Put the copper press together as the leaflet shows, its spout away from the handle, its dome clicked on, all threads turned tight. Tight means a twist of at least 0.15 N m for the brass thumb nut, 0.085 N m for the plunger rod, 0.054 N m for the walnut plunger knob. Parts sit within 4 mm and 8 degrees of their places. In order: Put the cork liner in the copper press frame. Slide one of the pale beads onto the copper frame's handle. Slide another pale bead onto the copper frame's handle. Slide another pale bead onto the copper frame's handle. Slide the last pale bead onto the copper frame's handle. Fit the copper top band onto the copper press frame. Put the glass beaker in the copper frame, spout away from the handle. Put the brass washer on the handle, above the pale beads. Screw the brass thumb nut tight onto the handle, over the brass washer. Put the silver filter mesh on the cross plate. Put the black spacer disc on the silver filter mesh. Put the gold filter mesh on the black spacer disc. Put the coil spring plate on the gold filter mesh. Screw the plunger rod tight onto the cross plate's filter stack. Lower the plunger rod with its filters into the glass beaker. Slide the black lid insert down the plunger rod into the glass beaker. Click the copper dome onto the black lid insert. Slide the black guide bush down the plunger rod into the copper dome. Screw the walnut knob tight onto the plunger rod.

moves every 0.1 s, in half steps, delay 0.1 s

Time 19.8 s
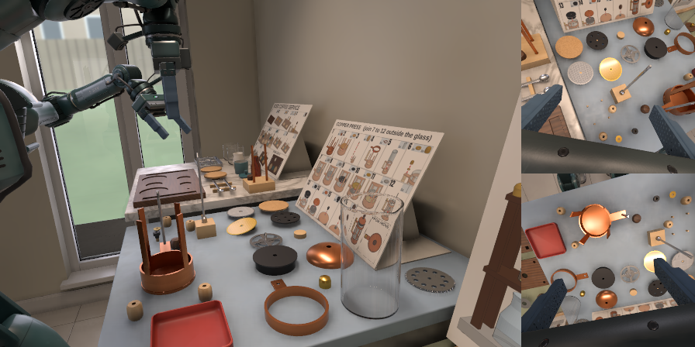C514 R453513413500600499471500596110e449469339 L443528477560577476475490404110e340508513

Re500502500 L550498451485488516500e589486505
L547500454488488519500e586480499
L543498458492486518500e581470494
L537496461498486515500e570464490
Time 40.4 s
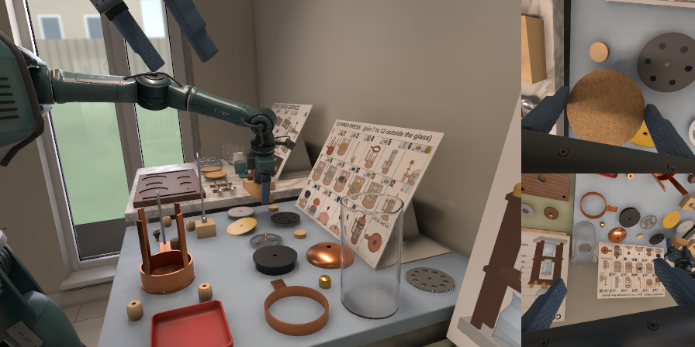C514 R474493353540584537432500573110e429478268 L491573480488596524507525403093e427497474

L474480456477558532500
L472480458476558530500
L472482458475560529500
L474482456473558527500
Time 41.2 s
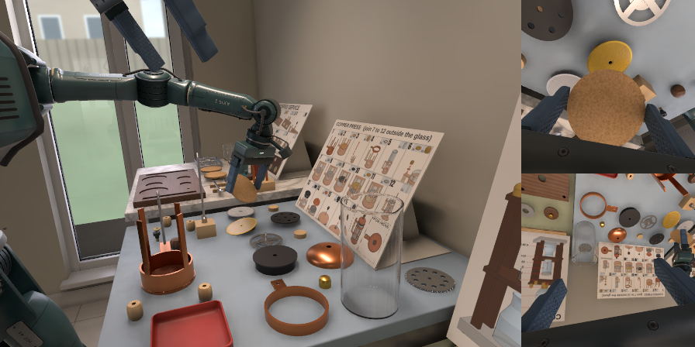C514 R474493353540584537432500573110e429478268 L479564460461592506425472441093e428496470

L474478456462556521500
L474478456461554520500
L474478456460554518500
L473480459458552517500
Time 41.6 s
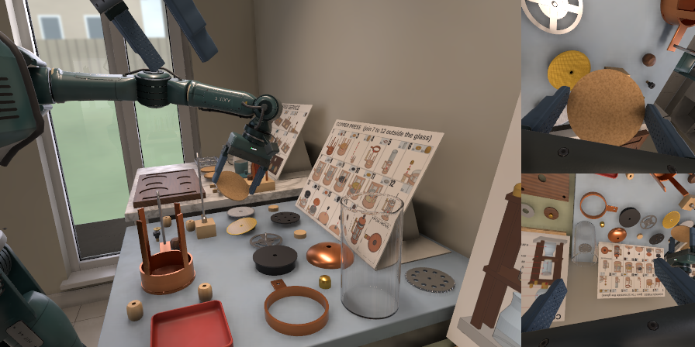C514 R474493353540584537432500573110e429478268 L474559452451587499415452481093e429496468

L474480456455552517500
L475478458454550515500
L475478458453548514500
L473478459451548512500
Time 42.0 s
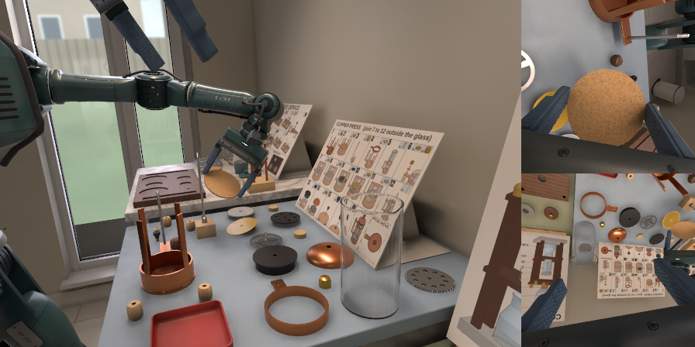C514 R474493353540584537432500573110e429478268 L468555442440579491423445531093e430498465

L472478458449546512500e505494487
L475478458447544511500e505482485
L475476458446542509500e505478485
L475476458444540508500e506478483
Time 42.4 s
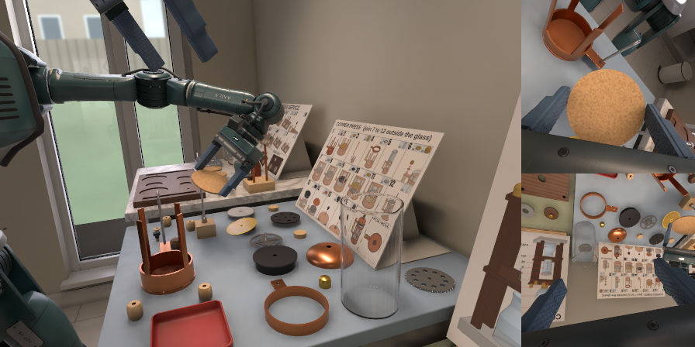C514 R474493353540584537432500573110e429478268 L463550433430569483445462574093e431495463

L475476458443538506500e506480483
L476478462445536505500e506482483
L481484471457528504500e504484483
L490488480470518503500e502494487
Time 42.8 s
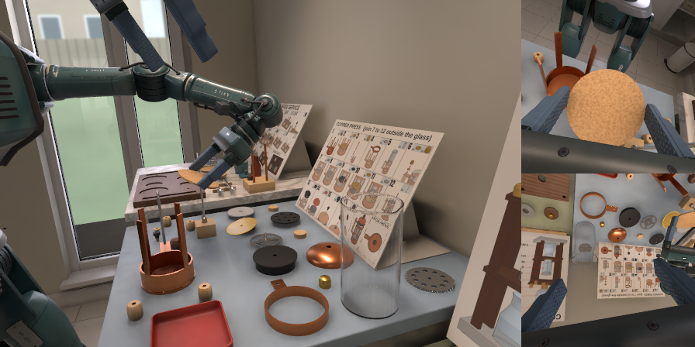C514 R474493353540584537432500573110e429477268 L457545424422558477469496595093e432491459

L495494488484508501500e502500496
Le500496500
L500500500500500500500
L500500500
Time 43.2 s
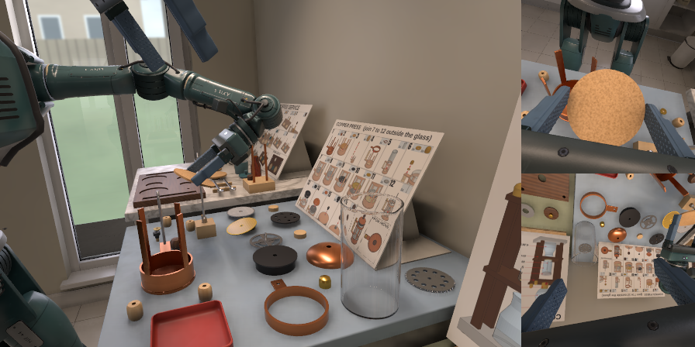C514 R474493353540584537432500573110e429478268 L457544424421557477472500596093e432491458

hold
L499500499
L488500481
L476500462500498500500
L466502445
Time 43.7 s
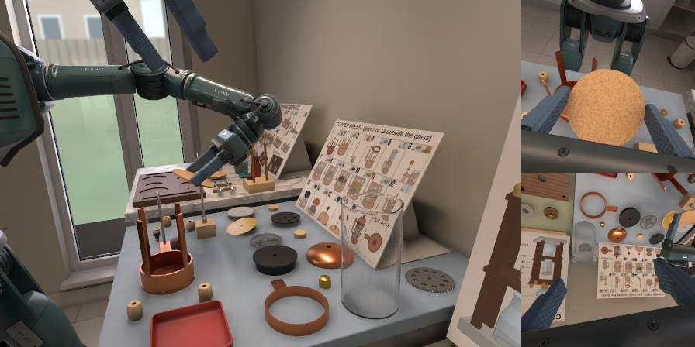C514 R474493353540584537432500573110e429478268 L455544421421557477472500596093e432489459

L460502433500496500500
L459502429
L460508433500496500500
L472530455
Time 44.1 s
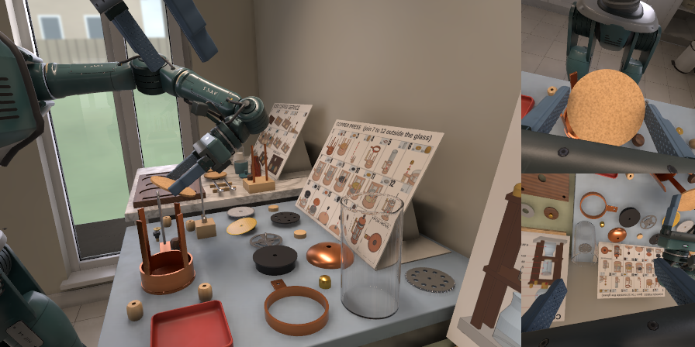C514 R474493353540584537432500573110e429478268 L446546405422557475469499595093e432488459

L488550478e502524487
L496562493e502532485
L499564499e499536487
L500564500499500499500e499540487
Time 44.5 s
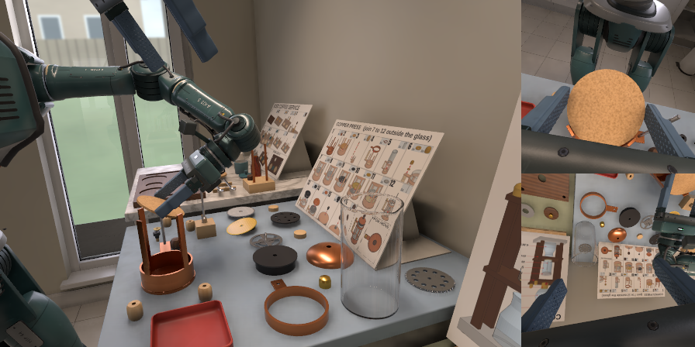C514 R474493353540584537432500573110e429478268 L444558402422557474469500595093e432495456

L500562500e498540486
L500562500e499542479
L501562501
L500556500
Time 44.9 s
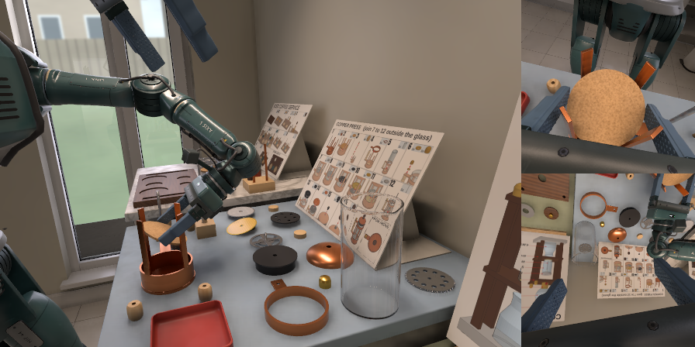C514 R474493353540584537432500573110e429477268 L444570402422557474469500595093e432504452

L500546500
L500536500
L500528500
hold
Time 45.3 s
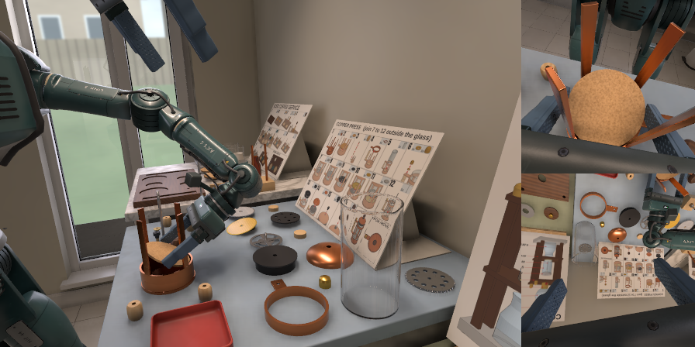C514 R474493353540584537432500573110e429478268 L444580402422557474469500595093e431511448

L500504500
hold
hold
L500500500500500500513
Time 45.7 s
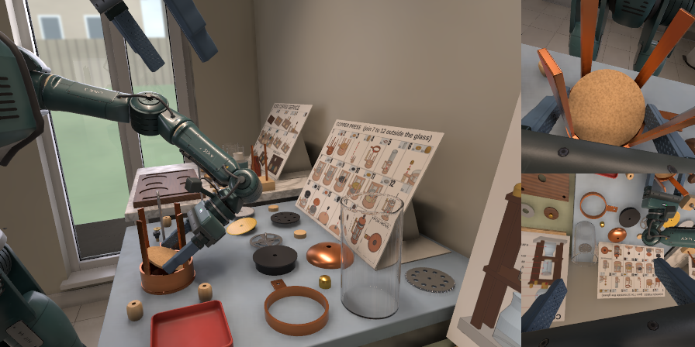C514 R474493353540584537432500573110e429478268 L444580402422557474469500595093e431511448

hold
hold
hold
L501496499
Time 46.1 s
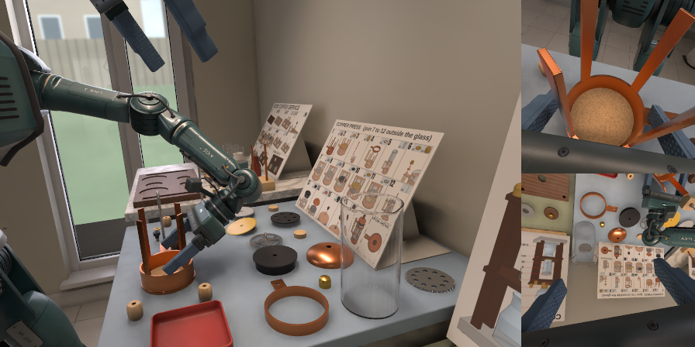C514 R474493353540584537432500573110e429478268 L444580402422557474469500595106e431511448

L500478500
L500456500
L501432501
L500414500
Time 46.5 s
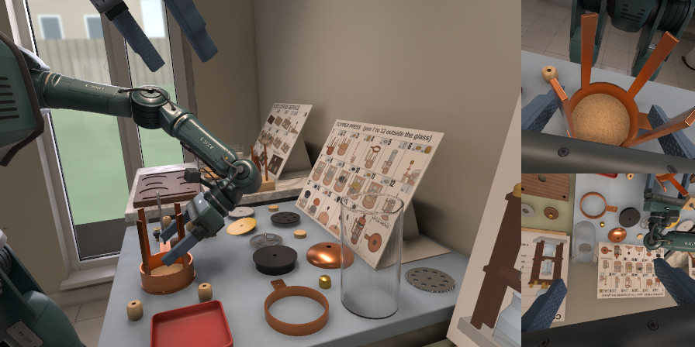C514 R474493353540584537432500573110e429478268 L444572402422557474469500595106e432504452

L500400500
L500394500
L500394506
L498400510503496500460e495432527
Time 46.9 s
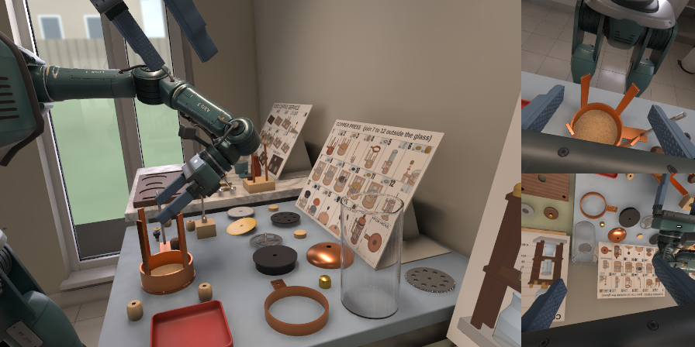C514 R474493353540584537432500573110e429478268 L444549402422558474469500595106e432490460

L499426525517484495460
L498454540534472490460
L501480548543462485460
L501496551546454482461
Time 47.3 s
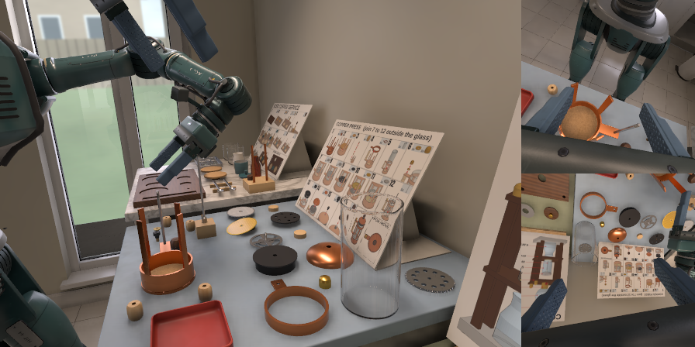C514 R474493353540584537432500573110e429478268 L444538410432569474451484585074e427474469

L501504551545450483500e460426539
L501504551540448482500e459432535
L502504552539444480500e454452548
L502504552536442480500e452468555
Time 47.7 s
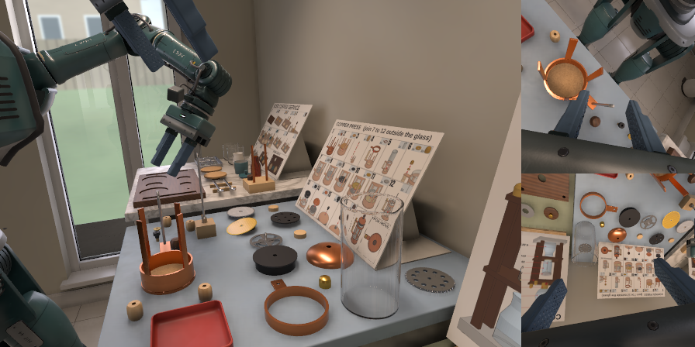C514 R474493353540584537432500573110e429478268 L444539422456587476416470545044e418460479

L502504552531442480500e451474553
L503504551526440478500e447476552
L502502550522436480500e444484554
L501502551519434480500e444494554
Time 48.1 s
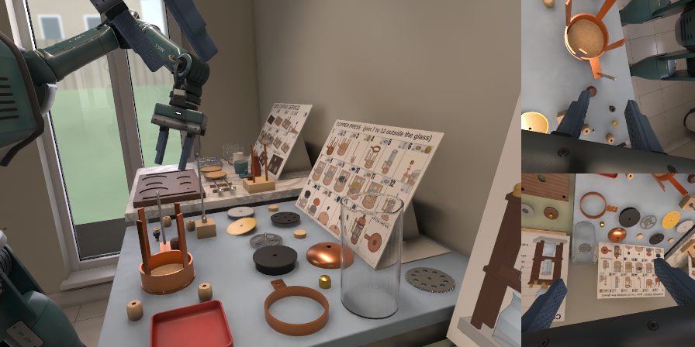C514 R474493353540584537432500573110e429478268 L444539433481596478402480497044e407456490

L502502552515434478500e441508560
L502500550509436478500e439520561
L502500550504434478500e437522555
L502500550501434477500e434526552
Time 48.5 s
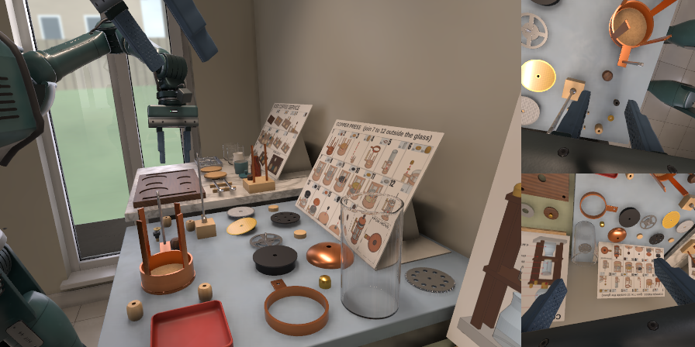C514 R474493353540584537432500573110e429478268 L445540444508598481414497449044e393459503

L503500551498434477500e431542555
L503498551494434476500e430544548
L503500551488434475500e427552545
L502502550484436474500
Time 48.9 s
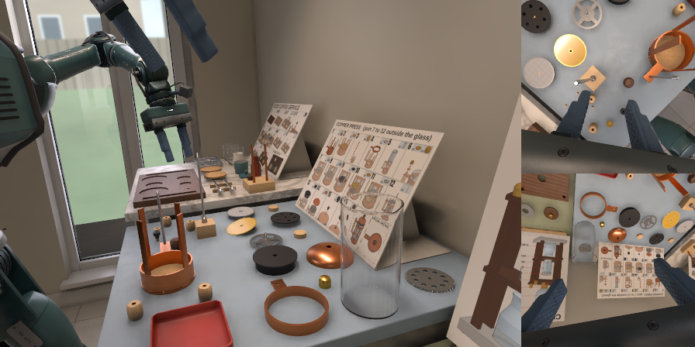C514 R474493353540584537432500573110e429478268 L445539454531594485444505418044e378468514

L501514548480440475500e425556531
L502530544480448478500e435564524
L500562533488468487500e467554514
L499590517e498548507
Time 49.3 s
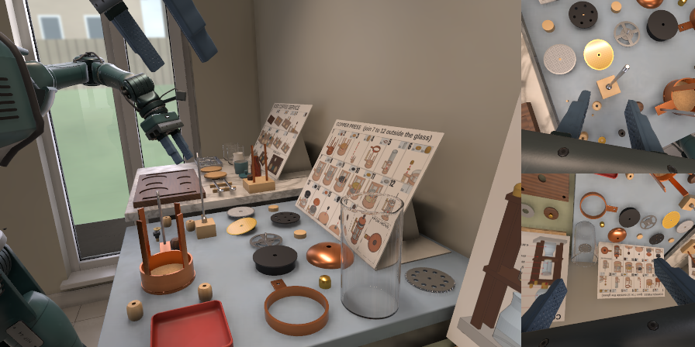C514 R474493353540584537432500573110e429478268 L445546464550586488478500403044e365481519

L501604507
L500606503
L499606499
L499602499e523556495
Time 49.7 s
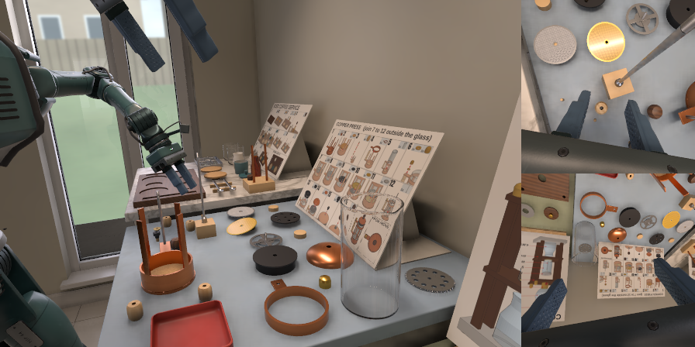C514 R474493353540584537432500573110e429478268 L446569465550586489478500402044e371490519

L499580499e519548494
L500554500
L500526500
hold
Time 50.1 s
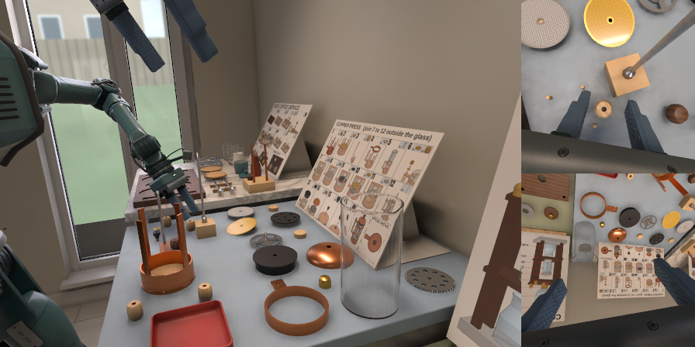C514 R474493353540584537432500573110e429478268 L445582464550586489478500402044e374498518

hold
hold
L498510504
L497522506
L496530504
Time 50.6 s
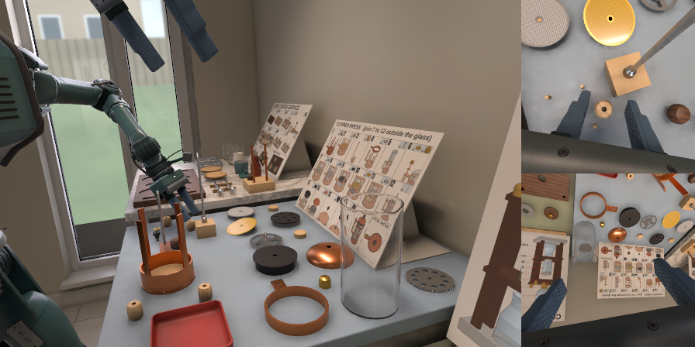C514 R474493353540584537432500573110e429478268 L445585465550586489478500402044e374499518

L497532500
L500528500499500499500
L500520500499500499475e496518498
L500512500e497516497
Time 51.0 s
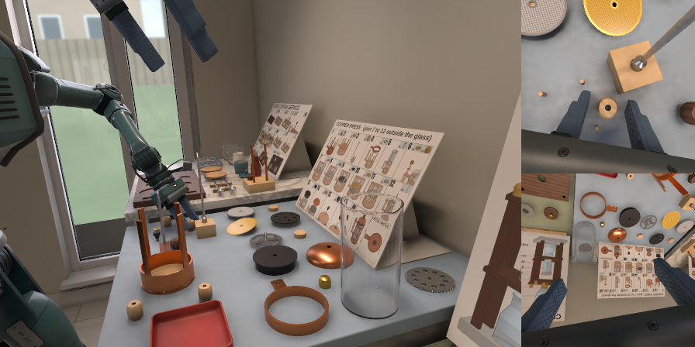C514 R474493353540584537432500573110e429478268 L445591465550586488478500402044e374503517

hold
L500500500
hold
hold
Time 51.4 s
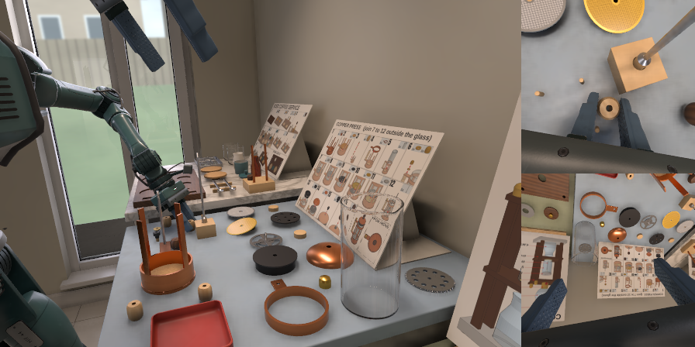C514 R474493353540584537432500573110e429478268 L445591465550586488478500402025e374504517

L500496500500500500492
L500474500501506501500
L499448499503514503500
L496422490503532506500
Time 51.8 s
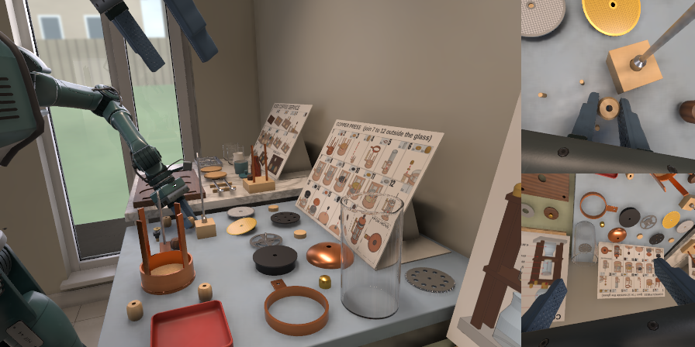C514 R474493353540584537432500573110e429478268 L444583465548587486470501405025e372500518

L494406479505548509500
L488404454504558507500
L483414429501562507500e519446497
L481426414498560504500e533458491
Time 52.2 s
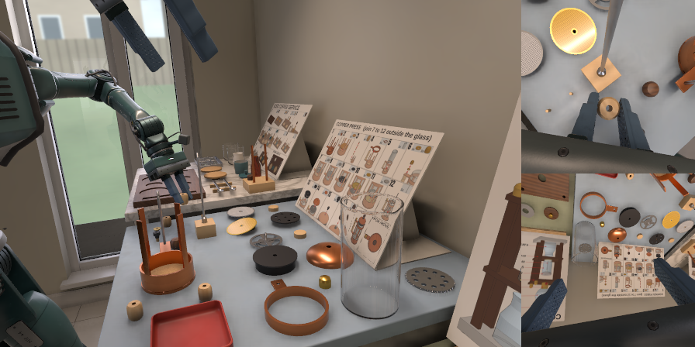C514 R474493353540584537432500573110e429478268 L442564453534589470433500426025e372488519

L481432406496560501500e543462488
L479436403493560498500
L479442406493558495500
L483456426493546495500
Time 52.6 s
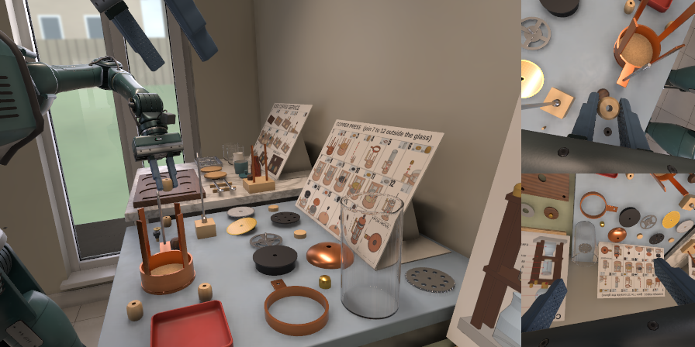C514 R474493353540584537432500573110e429477268 L437551433519587455408500460025e382481515

L489468447493532495500
L494484473494516497500
hold
hold
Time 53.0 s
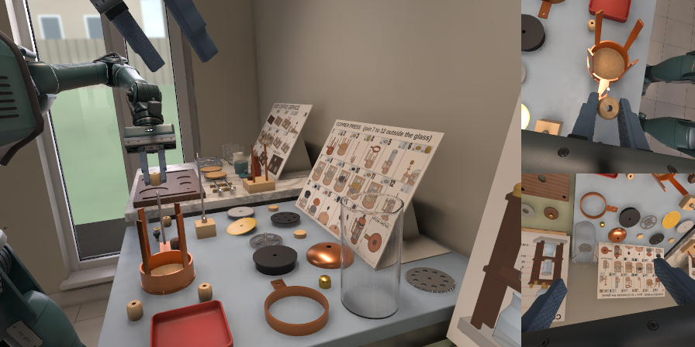C514 R474493353540584537432500573110e429477268 L436547428516585450404500470025e386480514

L501500501
hold
hold
L506502486
L511504471
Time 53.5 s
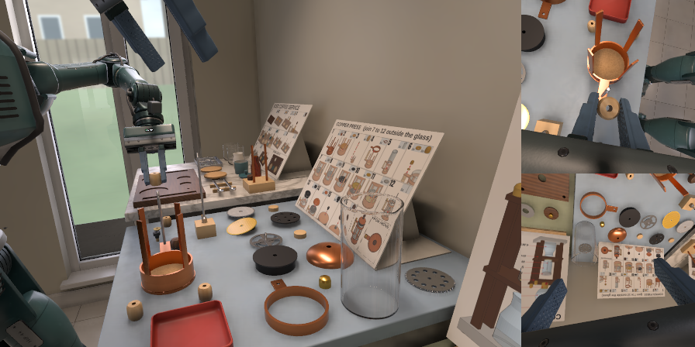C514 R474493353540584537432500573110e429477268 L437548426516585450405500470025e387480513

L511506471
L508504479e525492485
L503506489
L502510496
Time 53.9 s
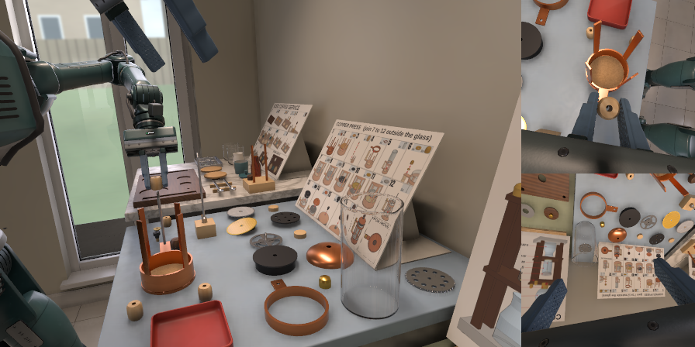C514 R474493353540584537432500573110e429478268 L438549422516585450405500470025e393479510

L500516500
L500518500
L500512500
hold
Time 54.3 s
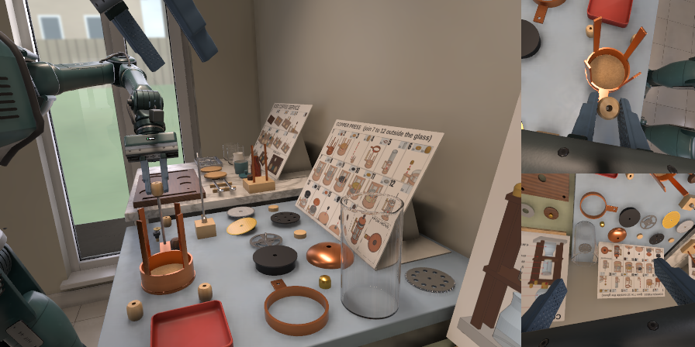C514 R474493353540584537432500573110e429478268 L438552422516585450405500470025e394481510

hold
L500520500
L500540500
L500556500
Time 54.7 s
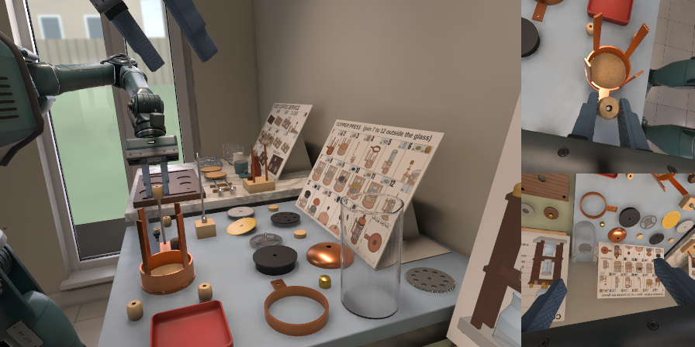C514 R474493353540584537432500573110e429478268 L438556422516585450405500470025e395483510

L500562500
L500564500e517530489
L500564500e517528492
L500562500e513534491
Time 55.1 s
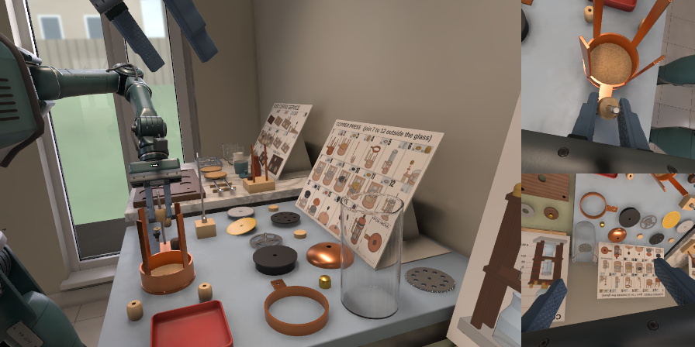C514 R474493353540584537432500573110e429478268 L439570422516585450405500470025e398490508

L500558500e515530489
L499546501e509528492
L500530500500500500513e506518495
L500514500e503508497
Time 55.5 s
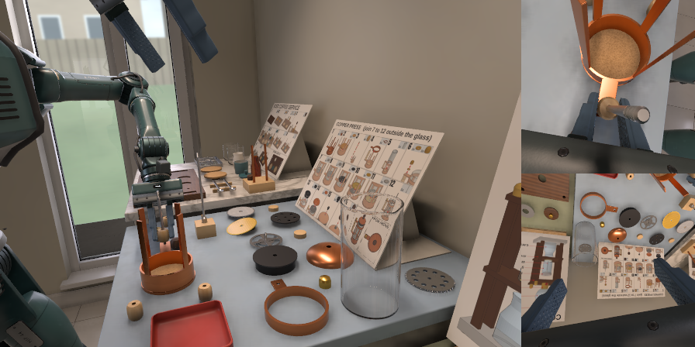C514 R474493353540584537432500573110e429478268 L439580422516585450405500470026e400495506

hold
hold
L500496503
L498478507
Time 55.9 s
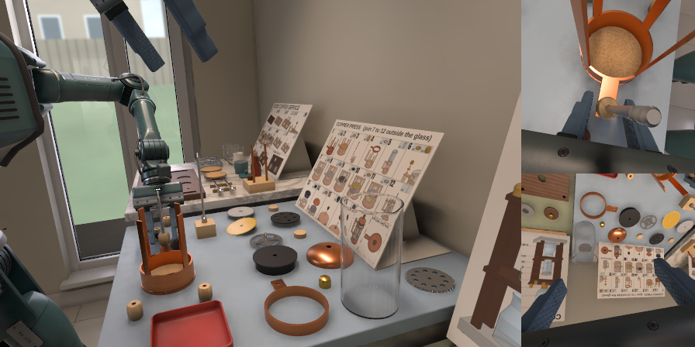C514 R474493353540584537432500573110e429478268 L438580422516585450405500470038e400496506

L495464521500500500506
L489472553
L482488581501502501500
L481498586507516499500e428502534
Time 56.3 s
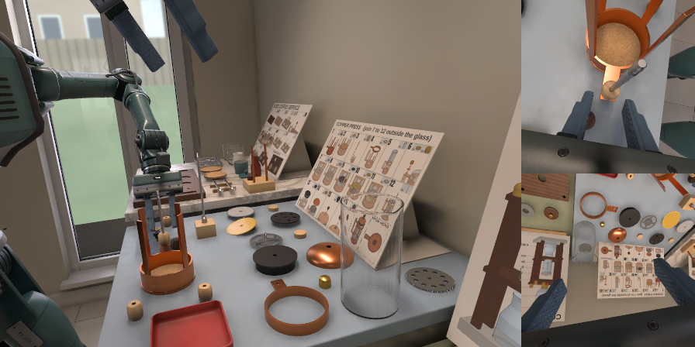C514 R474493353540584537432500573110e429478268 L435575435515586451404500472038e390491513

L481504577513534496500
L482506563519552497500
L485504555521564497500
L485504549520568498500
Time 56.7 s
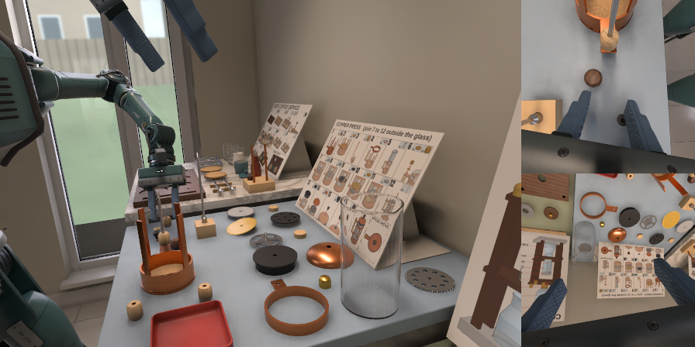C514 R474493353540584537432500573110e429478268 L432576449499592460401504512044e383491516

L484504550516570499500
L484504550513570502500
L485502549510570505500e523488490
L485502549507572507500
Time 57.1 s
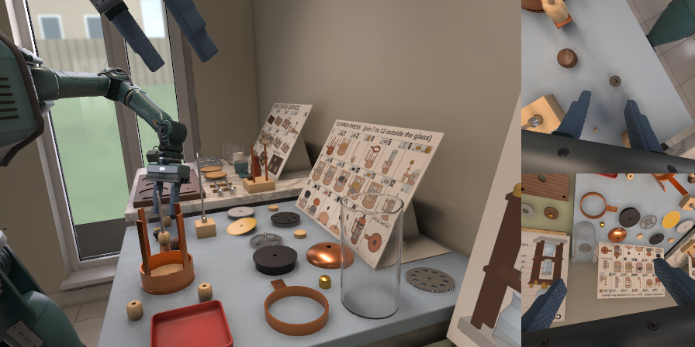C514 R474493353540584537432500573110e429478268 L428577458482594472417501555044e386489514

L484502550504572510500
L484506550498570513500
L485508549495570515500
L485516543492568518500
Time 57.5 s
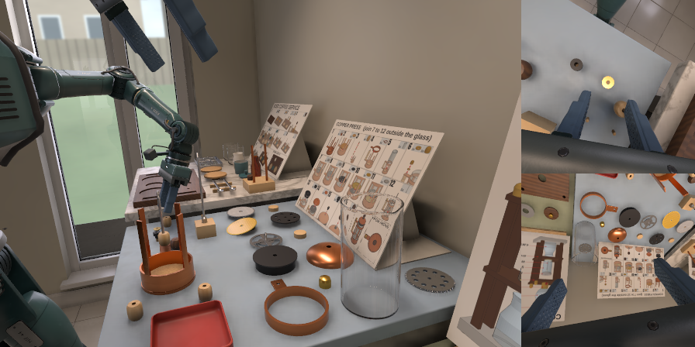C514 R474493353540584537432500573110e429478268 L425578469463592486457496590044e391490512

L487524536489564518500
L491524522489550515500e532514482
L495518510494534511500e528508483
L500510503497518506500e519504488
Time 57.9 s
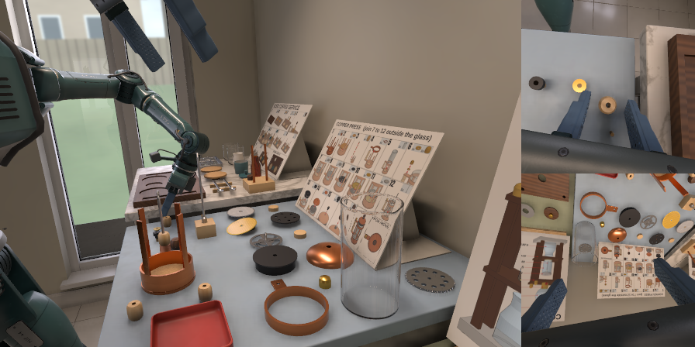C514 R474493353540584537432500573110e429477268 L423582474449586497493499600044e398493508

hold
hold
L500500500
L499504501
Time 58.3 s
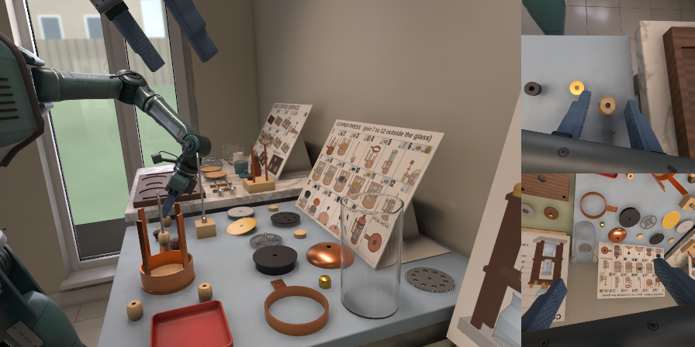C514 R474493353540584537432500573110e429478268 L423583474449586498496500600044e399493508

L497512503
L496522504
L497530503
L499532501e500528497
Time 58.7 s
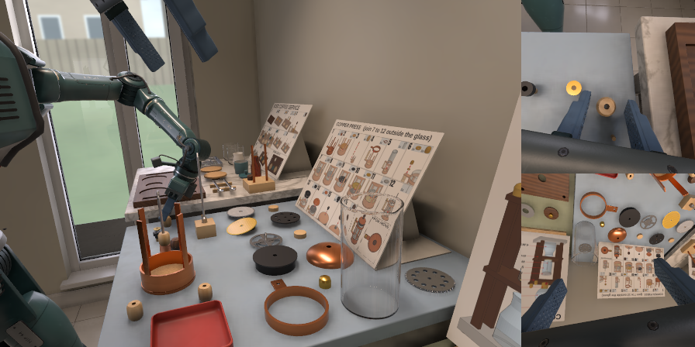C514 R474493353540584537432500573110e429478268 L422587475449586498496500600044e399496507

L500528500e500526497
L500522500500500500476e500522497
L499512499e497514500
L500504500
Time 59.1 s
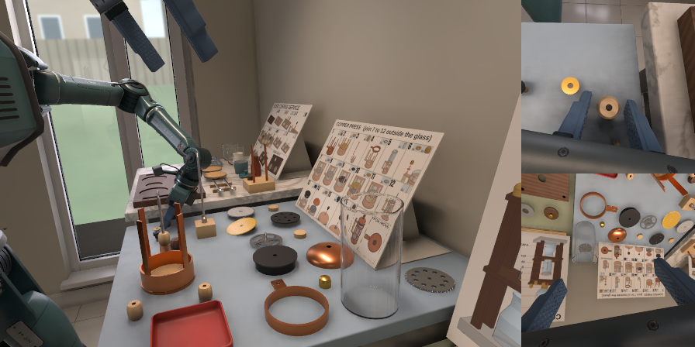C514 R474493353540584537432500573110e429478268 L422592475448586498496500600033e399500507

hold
hold
hold
L499498501500500500494
L500482500501496499500
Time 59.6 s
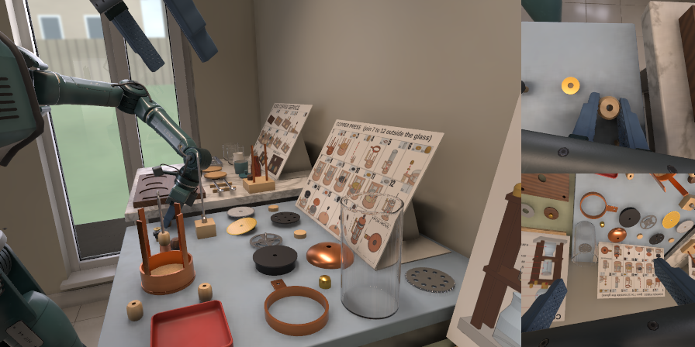C514 R474493353540584537432500573110e429478268 L422591475449586498496500600023e398500507

L500460494502488496500
L494444476505468490500
L485440454509448486500
L479442435508438485500
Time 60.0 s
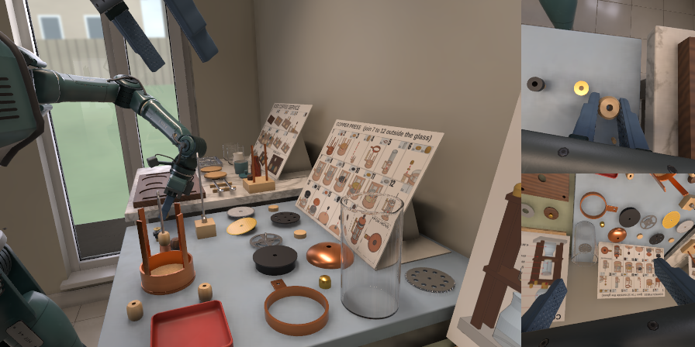C514 R474493353540584537432500573110e429478268 L421581470456589491473497596023e392495512

L475446425505436487500
L482446421500436492500e464478517
L495446421499436493500e476478509
L512446421496434496500e491480502
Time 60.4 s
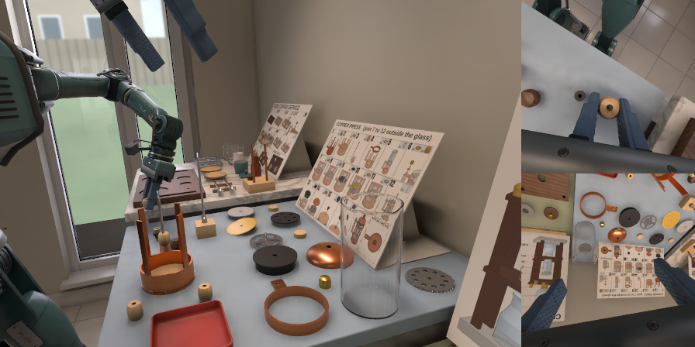C514 R474493353540584537432500573110e429478268 L418568451474593473427499568023e384490515

L527444423493434498500
L544444430492436500500
L554446434489436502500
L561448442484436504500
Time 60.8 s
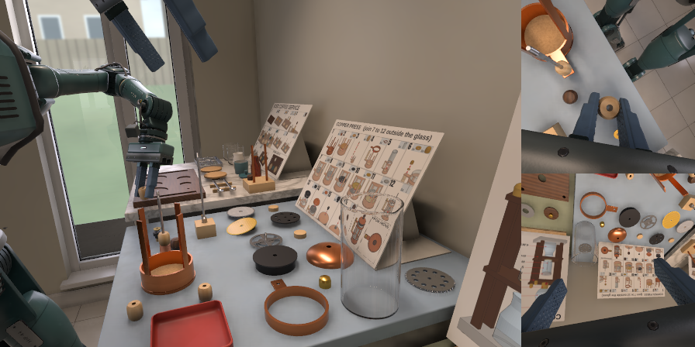C514 R474493353540584537432500573110e429477268 L426557437488591460405502532023e386486514

L562452449483440505500
L550462460486454505500
L535474473490470504500e513488493
L518488487496486501500
